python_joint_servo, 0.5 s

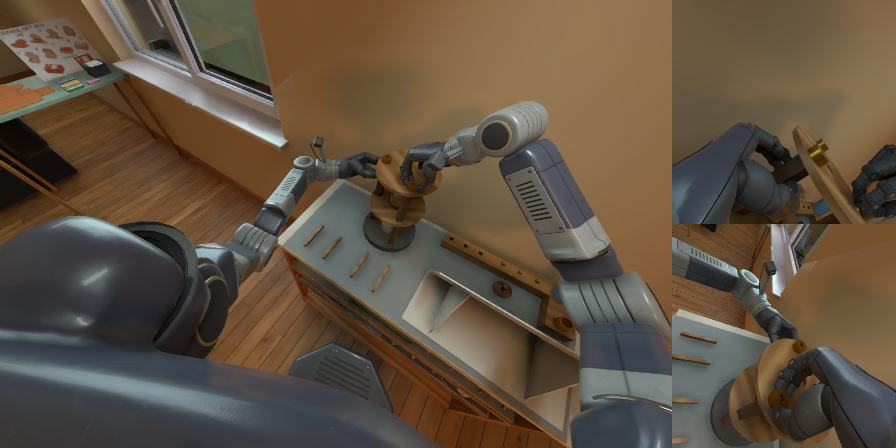R joints 17 70 -57 83 62 -81 0, 546 9 323, 1 0 -100, 61 79 1, 16, tips 12 32 123, 24 63 125, 5 63 124, -10 43 55, -22 42 51. L joints 26 45 -30 42 114 -71 -8, 624 102 263, -21 -98 0, -98 21 0, 14, tips 14 -32 124, 23 -61 125, 5 -61 125, -10 -43 56, -22 -42 51. Torso joints 653. Base. Head 23 55. Camera 100 29 724, 53 23 -82, 39 -92 0
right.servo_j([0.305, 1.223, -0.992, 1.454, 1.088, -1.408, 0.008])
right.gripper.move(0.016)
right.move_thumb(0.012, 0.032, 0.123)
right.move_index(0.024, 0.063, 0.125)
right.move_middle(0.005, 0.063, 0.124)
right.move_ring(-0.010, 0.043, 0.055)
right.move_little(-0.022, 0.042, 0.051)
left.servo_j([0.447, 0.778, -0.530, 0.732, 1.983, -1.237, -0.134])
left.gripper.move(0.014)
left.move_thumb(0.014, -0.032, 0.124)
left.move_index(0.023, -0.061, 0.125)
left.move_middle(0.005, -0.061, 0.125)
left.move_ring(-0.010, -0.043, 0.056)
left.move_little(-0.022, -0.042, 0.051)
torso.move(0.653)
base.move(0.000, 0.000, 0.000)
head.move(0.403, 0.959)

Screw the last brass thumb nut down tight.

right.servo_j([0.296, 1.216, -1.011, 1.506, 0.965, -1.433, 0.232])
right.gripper.move(0.001)
right.move_thumb(0.021, 0.062, 0.110)
right.move_index(0.021, 0.046, 0.119)
right.move_middle(0.006, 0.047, 0.117)
right.move_ring(-0.010, 0.043, 0.056)
left.servo_j([0.447, 0.778, -0.530, 0.732, 1.982, -1.237, -0.133])
left.gripper.move(0.000)
left.move_thumb(0.018, -0.057, 0.114)
left.move_index(0.021, -0.045, 0.119)
left.move_middle(0.005, -0.049, 0.120)
left.move_ring(-0.011, -0.042, 0.056)
